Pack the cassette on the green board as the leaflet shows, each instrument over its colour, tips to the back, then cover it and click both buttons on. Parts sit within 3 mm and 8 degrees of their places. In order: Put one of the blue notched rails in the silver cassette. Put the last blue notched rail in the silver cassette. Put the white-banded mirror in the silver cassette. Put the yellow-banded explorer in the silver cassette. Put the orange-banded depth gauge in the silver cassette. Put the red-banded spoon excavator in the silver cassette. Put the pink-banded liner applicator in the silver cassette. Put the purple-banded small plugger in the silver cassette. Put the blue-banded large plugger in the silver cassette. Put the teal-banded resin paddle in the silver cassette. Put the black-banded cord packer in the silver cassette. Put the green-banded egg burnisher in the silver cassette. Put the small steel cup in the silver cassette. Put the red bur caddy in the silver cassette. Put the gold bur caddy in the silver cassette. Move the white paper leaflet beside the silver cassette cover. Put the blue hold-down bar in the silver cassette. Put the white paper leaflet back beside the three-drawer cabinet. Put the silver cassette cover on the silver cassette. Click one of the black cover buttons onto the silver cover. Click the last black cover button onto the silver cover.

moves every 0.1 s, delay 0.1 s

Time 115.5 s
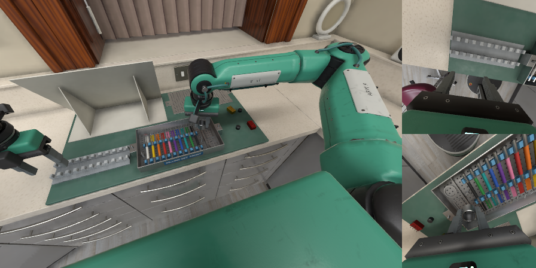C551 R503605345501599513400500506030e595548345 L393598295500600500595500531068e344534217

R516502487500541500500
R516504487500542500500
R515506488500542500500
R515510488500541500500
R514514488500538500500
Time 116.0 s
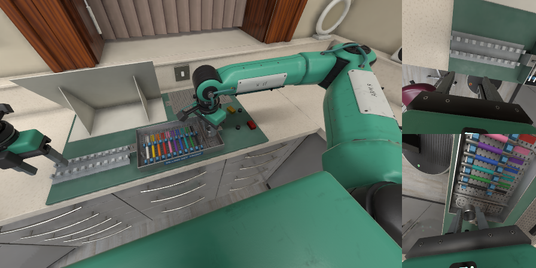C551 R512607339510599508438500578030e598548344 L393598295500600500595500531068e344534217

R511517491500528500500e505506498
R507518494500517500500e503506499
R503512497500508500500e501505500
Re500504501
hold
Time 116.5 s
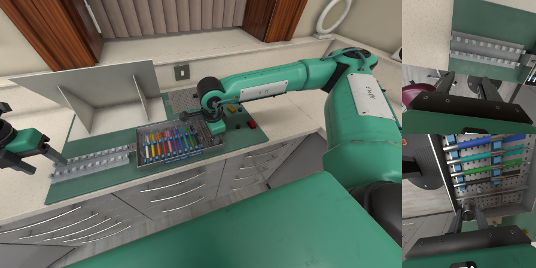C551 R515614335512599504470500595030e601550343 L393597295500600500595500531068e344533217

hold
R502501499
R501501499
R500504499
R500505499
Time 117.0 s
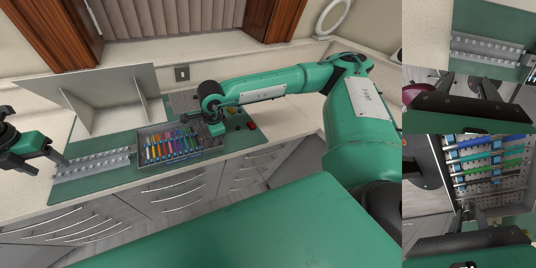C551 R516616335512599504470500595030e601553344 L393599295500600500595500531068e344534217

R501505500
R501505500
R501505500
R500505499
R500505499
